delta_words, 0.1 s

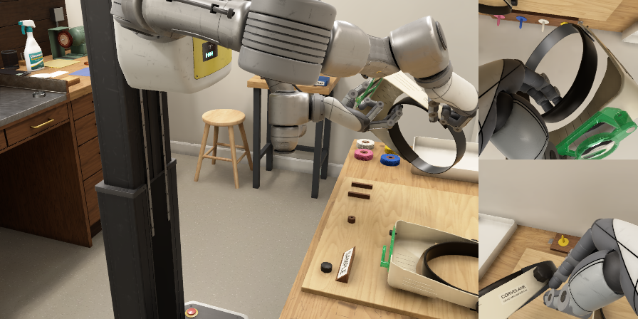R 411 318 924, 0 78 63, 94 21 -26, 0, tips 17 40 135, 18 60 136, 7 47 80, -11 44 71. L 335 315 1069, 82 -46 33, -56 -59 58, 66, tips 12 -9 134, 26 -90 135, 7 -92 135, -11 -47 60. Base. Camera 1466, 0 40 91, 100 0 0

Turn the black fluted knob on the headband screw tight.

R near 1 tipaway 1 cw 21 tipleft 24 open 1t501505500i501496499m500500500r500500499 L right 1 away 1 tipaway 0 close 15t507453489i497526495m499524495r500500500 B500500500
